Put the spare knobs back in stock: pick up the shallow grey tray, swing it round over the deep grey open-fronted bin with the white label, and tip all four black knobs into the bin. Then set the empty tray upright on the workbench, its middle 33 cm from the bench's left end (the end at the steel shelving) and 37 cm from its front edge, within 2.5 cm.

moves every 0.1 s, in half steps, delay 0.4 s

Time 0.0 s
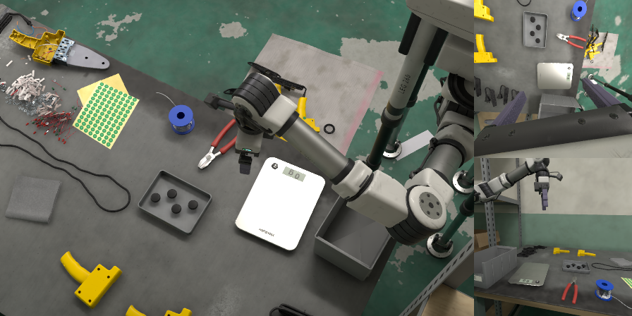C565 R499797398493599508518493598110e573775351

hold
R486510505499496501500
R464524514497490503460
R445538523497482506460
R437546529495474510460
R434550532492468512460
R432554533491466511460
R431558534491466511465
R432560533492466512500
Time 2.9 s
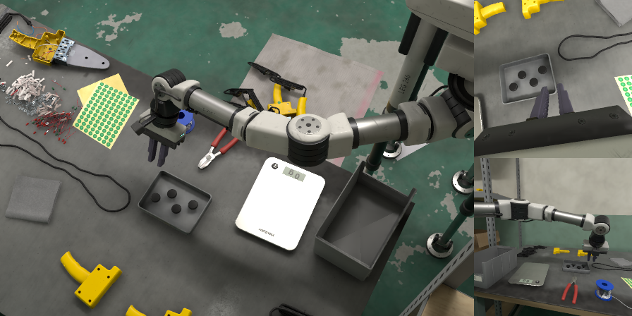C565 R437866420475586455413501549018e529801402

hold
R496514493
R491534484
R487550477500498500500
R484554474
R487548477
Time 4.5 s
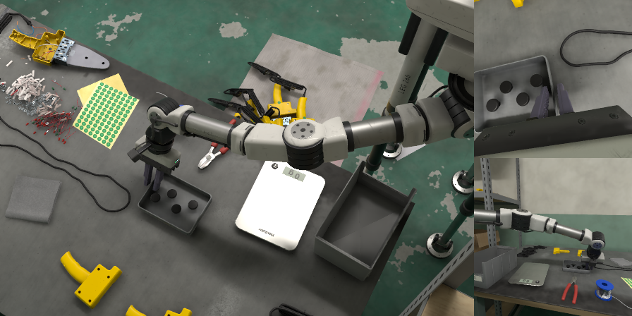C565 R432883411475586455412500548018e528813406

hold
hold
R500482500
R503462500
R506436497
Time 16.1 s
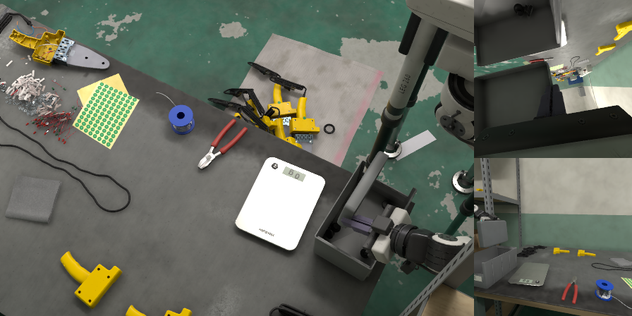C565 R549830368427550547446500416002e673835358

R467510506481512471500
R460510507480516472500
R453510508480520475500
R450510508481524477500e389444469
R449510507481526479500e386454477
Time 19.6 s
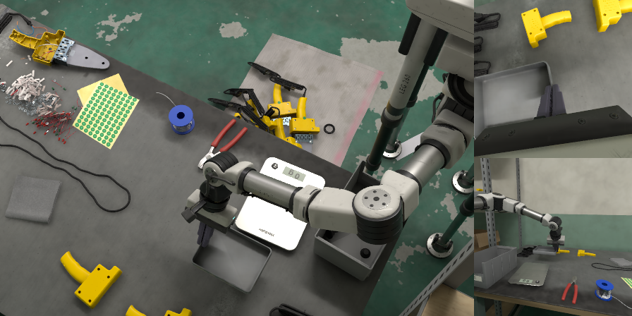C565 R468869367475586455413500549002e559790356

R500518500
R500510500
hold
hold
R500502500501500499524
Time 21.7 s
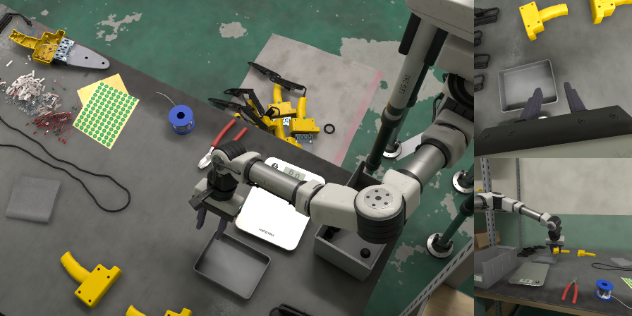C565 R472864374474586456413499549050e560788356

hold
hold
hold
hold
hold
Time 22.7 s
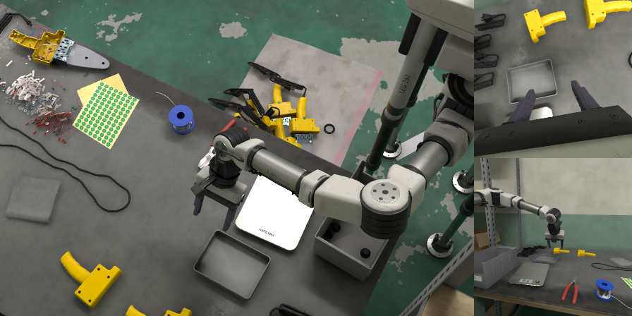C565 R474857377475586456413500549070e561782356

hold
hold
hold
hold
hold
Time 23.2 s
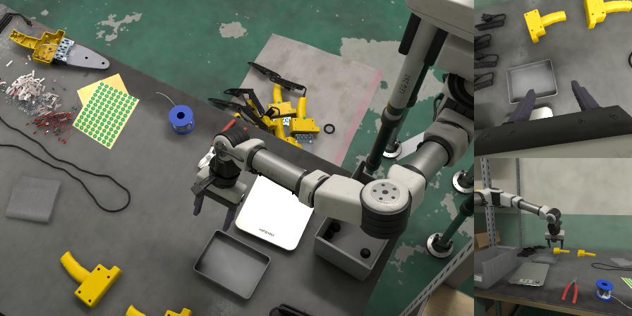C565 R474857377475586456413500549070e561782356

done
